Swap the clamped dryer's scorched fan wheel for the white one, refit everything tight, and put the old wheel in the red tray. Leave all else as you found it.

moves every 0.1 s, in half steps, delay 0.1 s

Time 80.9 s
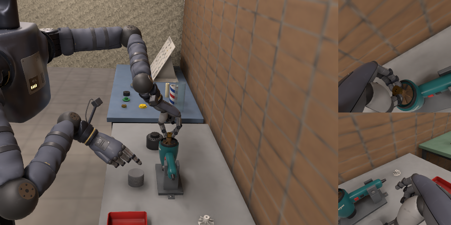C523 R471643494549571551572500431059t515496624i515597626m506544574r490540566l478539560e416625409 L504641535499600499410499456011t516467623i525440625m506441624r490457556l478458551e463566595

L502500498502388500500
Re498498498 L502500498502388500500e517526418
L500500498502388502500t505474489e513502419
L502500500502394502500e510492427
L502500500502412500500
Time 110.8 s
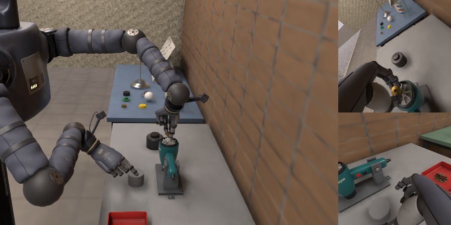C523 R468662506545577546571500429057t515497625i515596625m506543575r490540566l478539559e427625422 L505640534500600500529500404013t515467624i523440625m507438625r490457556l478458551e467562567

L500502500
L500504500
L498506500
L498506500500502500500
L500504500500512500500
L500504500500524500500
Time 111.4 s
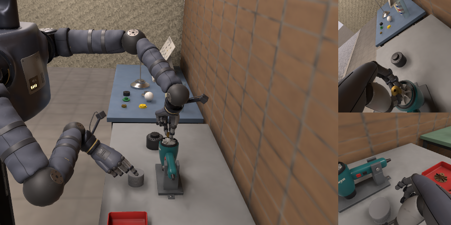C523 R468662506545577546571500429057t515497625i515596625m506543575r490540566l478539559e427625422 L505641534500600500526500403012t515467624i523440625m507438625r490457556l478458551e467563567

L500504500500542500500
L500504500500562500500e498472518
L500504500500584500500e495474541
L500504500500602500500
L502504500500610500500
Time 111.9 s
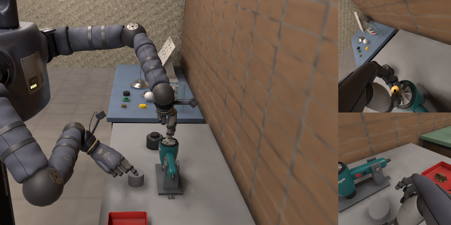C523 R467662506545577546571500429057t515497625i515596625m506543575r490540566l478539559e427625422 L505641534500600500464500407012t515467624i523440625m507438624r490457556l478458551e466557575

L502504502500610500500
L502504502500610500500
L502504502500612500500t502477491m499511496
L502504502500612500500e470504597
L502504502500610500500e465526603
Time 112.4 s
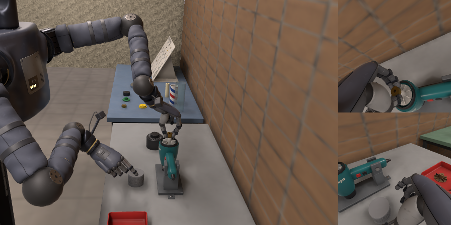C523 R467662506545577546571500429057t515497625i515596625m506543575r490540566l478539559e427625422 L505641534500600500402500480012t515468624i523441625m506439624r490457556l478458551e461552596

L504506502500610500500
L504506502500606500500
L504504502500582500500
R502502498 L504504502500554500500
L504504500498540500500e497476494
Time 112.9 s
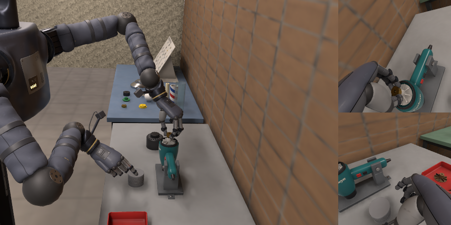C523 R467662506546577546571500429057t515497625i515596625m506543575r490540566l478539559e427625422 L504641534499600501417499556012t516468624i523441625m506440624r490457556l478458551e454552610

L504506500498536500500
L504506500500536500500
L504504500500536500500e504482482
L506504499500536500500e499520512
L506506499500538498500
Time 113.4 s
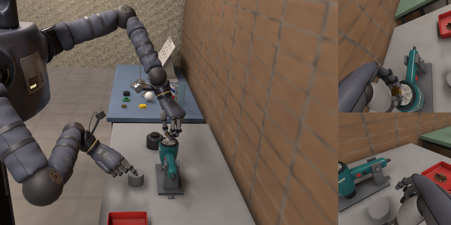C523 R467662506546577546571500429057t515497625i515596625m506543575r490540566l478539559e427625422 L504641534500600501440499580012t516468624i523441624m506440624r490457556l478458551e454548608

L504504500500540500500t499475490i499507497m500508496e493578541
L504504500500540500500
L504504500498538500500e496572520
L504504498498544500500e499578512
L504504498500564500500e505590494
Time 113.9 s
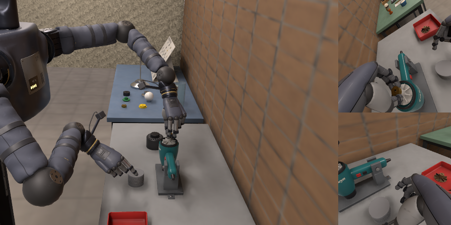C523 R467662506545577545571500429057t515497625i515596625m506543575r490540566l478539559e427625422 L504641534500600500473500596012t516468624i523441624m506440624r490457556l478458551e453567615

L506504499500586500500
L506504497500600500500
L504504498498608500500t499477491m499510496
L504504496498610500500e544516400
L504504496500610502500
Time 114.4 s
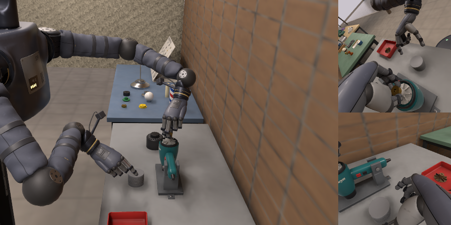C523 R467662506546577545571500429057t515497625i515596625m506543575r490540566l478539559e427625422 L505642535501600500557500582012t516467624i524440624m506439624r490457556l478458551e461579599

L504504496502612500500e536494379
L502504496500612500500
L502504496500612500500e519494390
L500504496502610500500
L500504496502594500500
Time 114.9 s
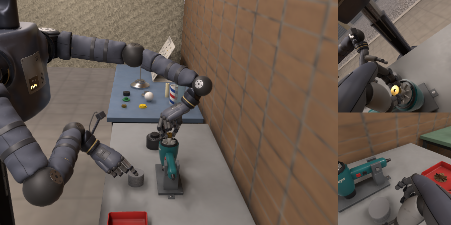C523 R468662506545577545571500429057t515497625i515596625m506543575r490540566l478539559e427625422 L505642535501600499600499496012t515466623i524440624m506438625r490457556l478458551e467577572

L500504496502574502500e500488456
L500504496502546502500
Lt498478492i498510497
L500504496500504500500
hold
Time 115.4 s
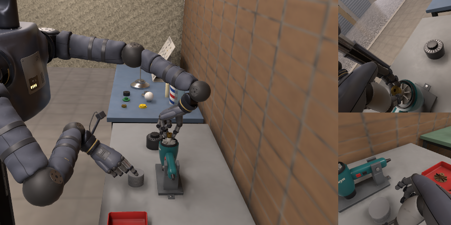C523 R468662506545577545571500429057t515497625i515596625m506543575r490540566l478539559e427625422 L505642535500600500592500461012t515466624i523440625m506438625r490457556l478458551e467575566

Lt499482493i499508497m500510496
Lt500492498i500503499m500504499
L498504496500498500500t501500500i500499500m500499500
L498504496500494500500t500502500i500498500m500498500
L500504498500486500500t500503500i499497500m500497500
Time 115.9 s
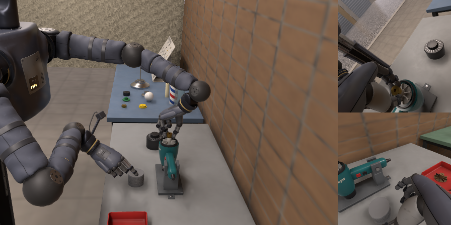C523 R468662506545577545571500429057t515497625i515596625m506543575r490540566l478539559e427625422 L505642534500600500593500463016t515468624i524438625m506436625r490457556l478458551e467576566

L500502498500468500500t499503500i500496500m500496500
L500500500500446500500t500505500i500495500r500502504l500502503
L498500500498422500500i500495500l500501503e498506548
L498500502498402500500i500498500m500499500r500502507l501502505
L500498502500392500500r500500504l501500503
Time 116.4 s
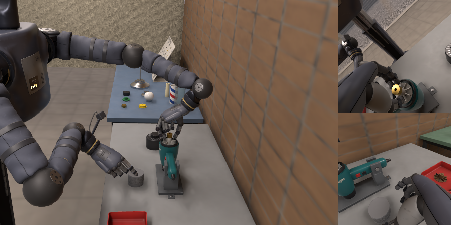C523 R468662505545577546571500429057t515497625i515596625m506543575r490540566l478539559e427625422 L505642534500600500598500519027t515474624i524432625m506432625r490459560l478460554e467578576

L500500502500390500500r500500504l500500503e481502608
L498498500498390500500l500500502
L498498500498388500500r500500502
L498498500500388498500r500500502l501500501e455486610
L498498500500390498500l501500501
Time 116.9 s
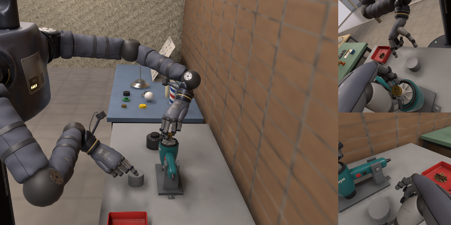C523 R468662506545577546571500429057t515497625i515596625m506543575r490540566l478539559e427625422 L505642534500600501536499593027t515474624i524432625m506432625r490459565l478460558e459577604

L498498500498402498500r500501501e460466574
Re500502500 L498498498498416498500l500501501e474450546
L500498498498424498500
L498500500500434500500e491442511
L500498500498442500500
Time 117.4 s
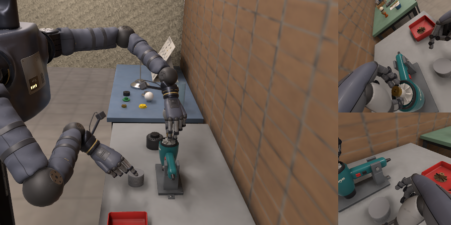C523 R468662506545577545571500429057t515497625i515596625m506543575r490540566l478539559e427625422 L505642534500600501461499592027t515474624i524432625m506432625r490460566l478461559e452565616

L498500500500448500500e499454494
L496500498500450500500e500488498
L498500498500444502500e495526512
L500502500500432500500e497554512
L504498502500424498500
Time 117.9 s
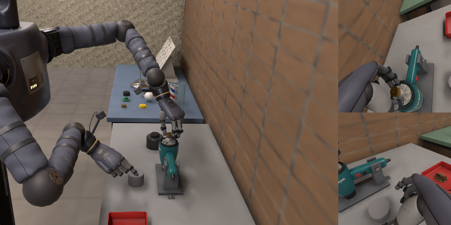C523 R468662506545577546571500429057t515497625i515596625m506543575r490540566l478539559e427625422 L504642534499600501420499561027t515474624i524432625m506432625r490460566l478461559e452565616

L504498500500414498500
L502498498500400500500
L500500498500392500500e539522434
L500500498500390500500
L500500500502388500500e541518410
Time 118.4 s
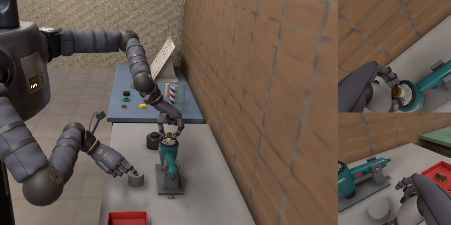C523 R468662506545577545571500429057t515497625i515596625m506543575r490540566l478539559e427625422 L505642534500600499403500475027t515474624i524432625m506432625r490460566l478461559e459572604

L498500500502388500500
L498500498502390500500e528522407
L496502498500390502500e524496408
L498500498500388504500e520460408
L500498500502388502500e515454412
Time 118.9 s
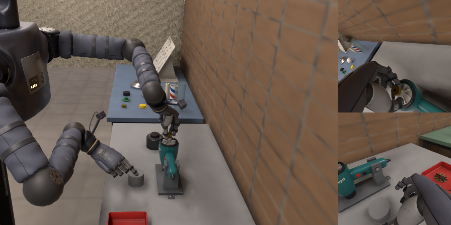C523 R468662506545577545571500429057t515497625i515596625m506543575r490540566l478539559e426625422 L504642534500600499470499405027t515474624i524432625m506432625r490460566l478461559e467572581

L500496500502402500500e508478433
L500496500500424500500
L500498500500452500500e500504478
L498502500500478500500
hold
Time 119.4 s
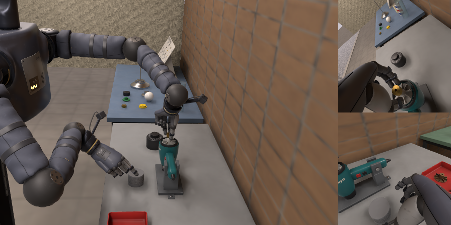C523 R468662506545577545571500429057t515497625i515596625m506543575r490540566l478539559e427625422 L504641534500600500530500404027t515474624i524432625m506432625r490460566l478461559e468570570

hold
L500498500i500499500
L502498502500502500500t500496500i500508500m500504500
L502496502500504500500i500509500
Li500504500m500504500
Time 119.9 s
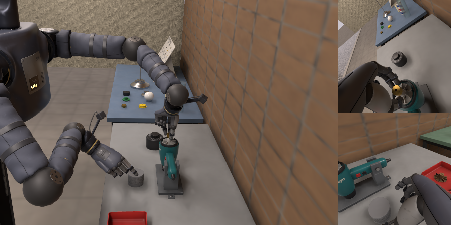C523 R468662506545577545571500429057t515497625i515596625m506543575r490540566l478539559e427625422 L505641534500600500528500404020t515471624i524438625m506435625r490460566l478461559e468570570

L498498500500504500500t500497500i500501500m500505500
L498500498500506500500t500497500i500499500
L500500500500512500500t500501500m500499500
L500500500500528500500t501489497i499507498m500504498r500500499l501500499
L500500500500548500500t502477492i498513496m500511495r500500497l501500497
